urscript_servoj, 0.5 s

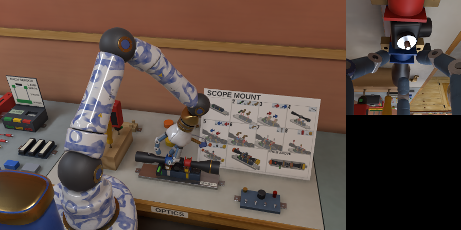R joints 6 39 -39 115 46 65 134, 384 -143 107, -3 44 -90, -88 41 24, 42, tips 0 -29 146, 25 14 146, -25 14 146. Torso joints 577. Base. Camera -491 -384 915, 80 19 -57, 22 -98 -3
servoj([0.1070, 0.6744, -0.6738, 2.0006, 0.7976, 1.1384, 2.3417])
rq_move(180)
set_thumb([0.000, -0.029, 0.146])
set_index([0.025, 0.014, 0.146])
set_middle([-0.025, 0.014, 0.146])
set_torso([0.577])
set_base([0.000, 0.000, 0.0000])

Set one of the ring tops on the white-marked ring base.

servoj([-0.1079, 0.4218, -0.6989, 2.0226, 0.4606, 1.2189, 2.3844])
rq_move(124)
set_thumb([0.000, -0.044, 0.146])
set_index([0.038, 0.022, 0.146])
set_middle([-0.038, 0.022, 0.146])
